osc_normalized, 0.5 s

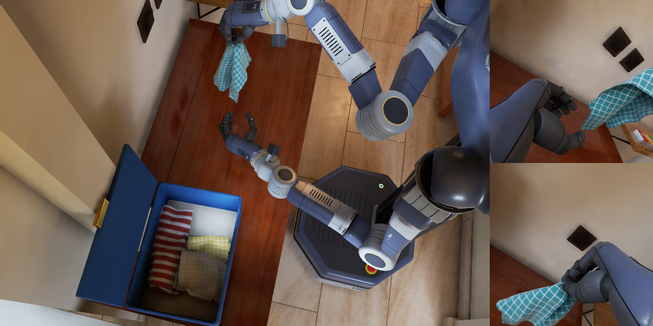R 572 -107 346, 24 0 -97, 97 0 24, 0, tips 14 42 124, 22 52 126, 5 53 126, -12 47 122, -27 49 109. L 529 -12 133, 23 -96 -18, -97 -23 0, 36, tips 15 -21 124, 21 -72 125, 4 -72 125, -12 -73 122, -28 -75 109. Base. Camera 401 558 1233, 7 -37 -93, -97 -23 2

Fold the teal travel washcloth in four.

[-0.002, 0.000, 0.024, 0.000, 0.000, 0.000, 1.00, 0.000, 0.000, 0.000, 0.000, 0.000, 0.000, 0.000, 0.000, 0.000, 0.000, 0.000, 0.000, 0.000, 0.000, 0.000, 0.038, -0.047, -0.026, -0.047, -0.010, 0.004, 0.26, 0.000, 0.000, 0.000, 0.000, 0.000, 0.000, 0.000, 0.000, 0.000, 0.000, 0.000, 0.000, 0.000, 0.000, 0.000, 0.000, 0.000, 0.000]
